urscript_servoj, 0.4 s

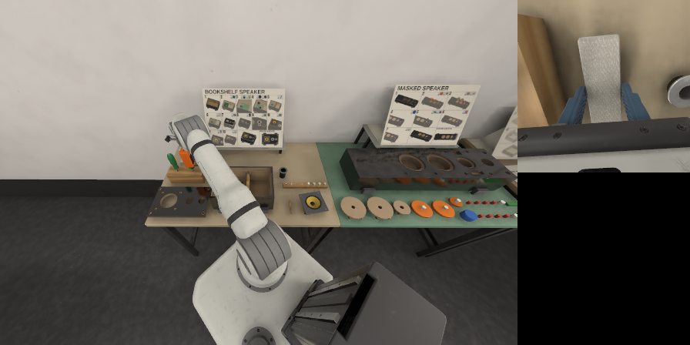R joints 10 70 54 0 55 125, 769 -120 55, 1 0 -100, 71 -70 1, 47. Torso joints 541. Base. Head -45 51. Camera -22 97 806, 45 -44 -78, -70 -71 0
servoj([0.1680, 1.2184, 0.9457, -0.0015, 0.9679, 2.1818])
rq_move(146)
set_torso([0.541])
set_base([0.000, 0.000, 0.0000])
set_head([-0.7798, 0.8920])

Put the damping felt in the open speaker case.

servoj([0.1676, 1.0687, 0.9723, -0.0019, 1.0911, 2.1821])
rq_move(169)
set_base([0.000, 0.000, 0.0002])
